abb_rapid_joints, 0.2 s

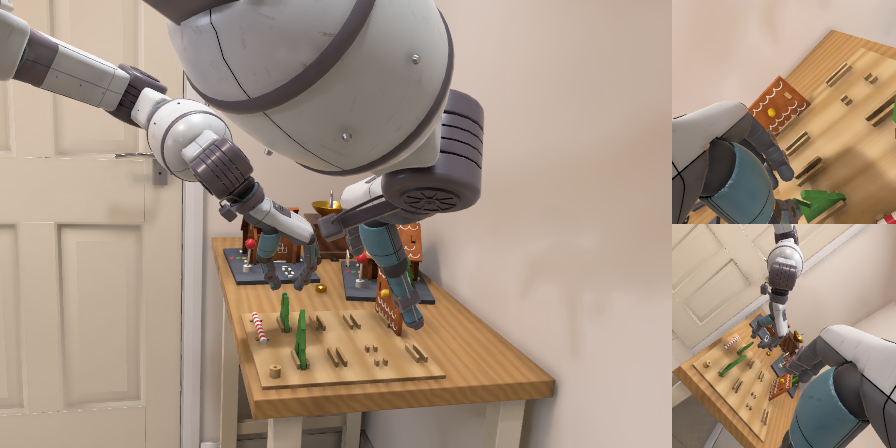R joints -38 114 36 108 -11 37 61, 635 -260 259, 33 34 -88, -12 94 32, 119, tips 21 -14 152, 30 130 154, 6 130 155. L joints 88 54 -95 125 23 -81 76, 620 199 103, 7 23 -97, -100 3 -6, 22, tips 21 -37 153, 30 -79 154, 6 -79 154. Torso joints 502. Base. Camera 371 -930 480, 28 93 -22, 96 -27 6
T_ROB_R: MoveAbsJ [-37.7,114.2,35.8,107.7,-11.0,37.4,61.5], vmax, fine, tool0;
T_ROB_R: g_MoveTo 119.0;
T_ROB_R: Set_thumb [21.3,-13.6,151.9];
T_ROB_R: Set_index [29.9,129.6,153.6];
T_ROB_R: Set_middle [5.8,130.3,154.5];
T_ROB_L: MoveAbsJ [88.3,54.0,-94.9,125.0,23.3,-80.6,75.6], vmax, fine, tool0;
T_ROB_L: g_MoveTo 21.9;
T_ROB_L: Set_thumb [21.4,-36.7,152.9];
T_ROB_L: Set_index [30.0,-78.6,154.2];
T_ROB_L: Set_middle [5.8,-79.4,154.3];
Set_torso [501.6];
Set_base [0.0,0.0,0.0];

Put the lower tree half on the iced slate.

T_ROB_R: Set_thumb [21.2,-13.5,151.9];
T_ROB_R: Set_index [30.0,129.5,153.6];
T_ROB_R: Set_middle [5.7,130.2,154.5];
T_ROB_L: MoveAbsJ [87.1,54.0,-95.2,124.6,21.7,-79.7,76.3], vmax, fine, tool0;
T_ROB_L: g_MoveTo 22.1;
T_ROB_L: Set_thumb [21.5,-36.3,153.1];
T_ROB_L: Set_index [29.7,-77.7,153.9];
T_ROB_L: Set_middle [6.0,-79.9,154.3];
Set_base [0.0,0.1,0.0];
